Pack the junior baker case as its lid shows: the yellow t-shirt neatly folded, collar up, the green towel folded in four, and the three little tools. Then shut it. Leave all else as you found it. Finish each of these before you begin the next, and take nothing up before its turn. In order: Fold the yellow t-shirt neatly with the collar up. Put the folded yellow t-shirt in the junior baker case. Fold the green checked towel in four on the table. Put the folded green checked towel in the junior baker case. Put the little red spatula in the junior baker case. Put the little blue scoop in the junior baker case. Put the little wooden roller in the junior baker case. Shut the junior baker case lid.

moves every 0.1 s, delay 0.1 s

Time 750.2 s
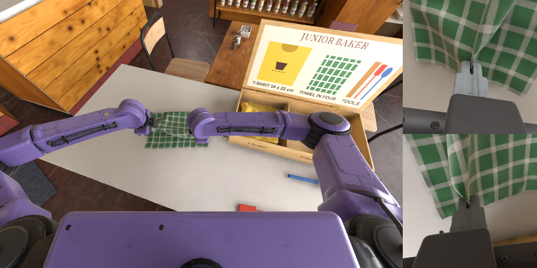C561 R499649333500594534501466594003e581591302 L443649342500594534500534406003e376580276 E500560

R500491502499500500500e500498501 L500488504494500500500
R500486504497500500500e498495502 L499481507490500500500
R500485506496500500500e499494502 L499479507487500500500
R500484507495500500500e498492503 L499478508485500500500
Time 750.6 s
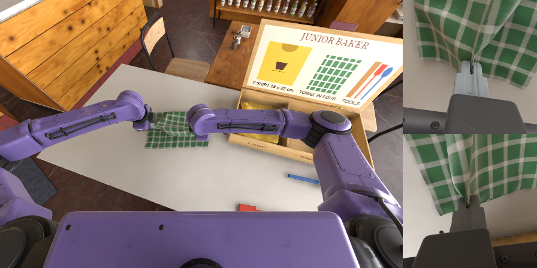C561 R499645334500595531501469595003e581589303 L443644344500597524500524403003e377578279 E500560

R500486506495500500500 L500480507483500500500
R500489505494500500500 L500484506482500500500
R500492504495500500500 L500488505482500500500
R500495503495500500500 L500493503482500500500
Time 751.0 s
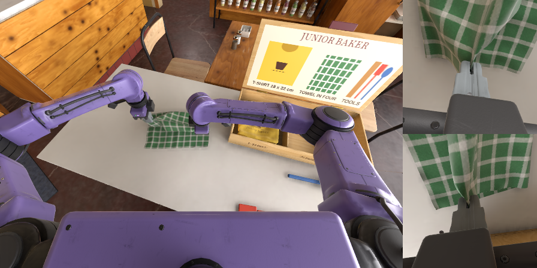C561 R499641336500597525501475597003e581586304 L442638346500600503500503400003e383574286 E500560

R500498501495500500500 L500497501482500500500
R500503499496500500500 L500505498482500500500
R501508498497500500500 L500512496482500500500e518507515
R501514498498500500500 L500519494482500500500
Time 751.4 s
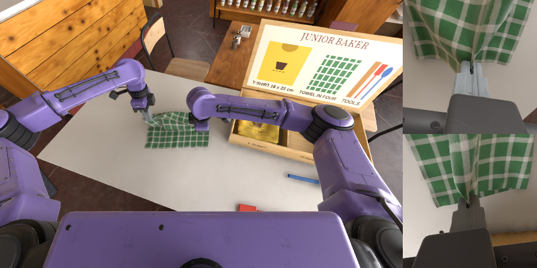C561 R499641336500598520501480598003e580586304 L442639346500598480500480402003e389574293 E500560

R500517498498500500500e499511497 L500523494484500500500
R500519499e498513497 L500524498
R500518501500500500500e498513497 L500523502498500500500
R500517504501500500500 L500521508504500500500
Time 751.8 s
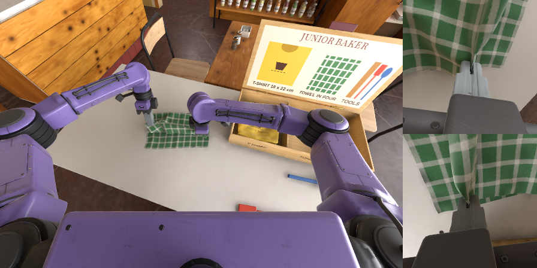C561 R499648336500598518501482598003e579590303 L442647345500594467500467406003e395579296 E500560

R500516507502500500500 L500520512507500500500
R500515508502500500500 L500517514508500500500
R500512507502500500500 L500513513506500500500
R500507504 L500507508504500500500
